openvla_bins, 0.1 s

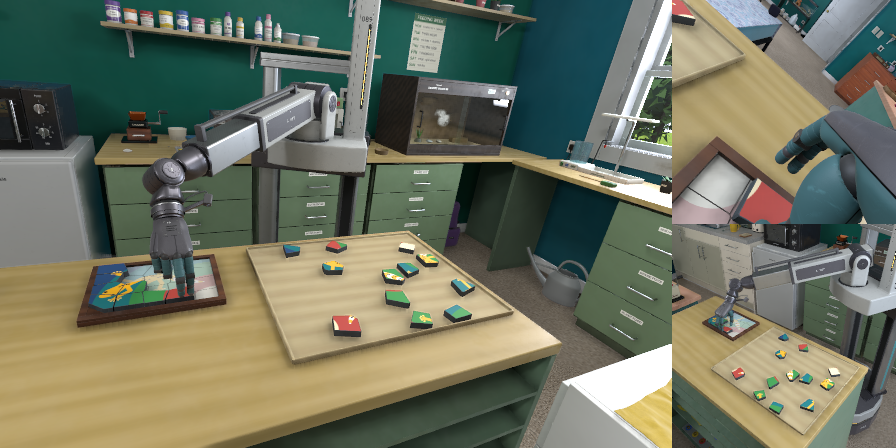R -316 122 774, -4 95 32, 44 31 -85, 55, tips 15 11 122, 24 81 123, 6 81 122, -9 30 73, -17 31 62. Base. Camera 490, 9 -92 -38

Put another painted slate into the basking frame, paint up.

146 128 127 133 119 127 148 128 128 128 128 128 128 128 128 128 128 128 128 128 128 127 128 128 128
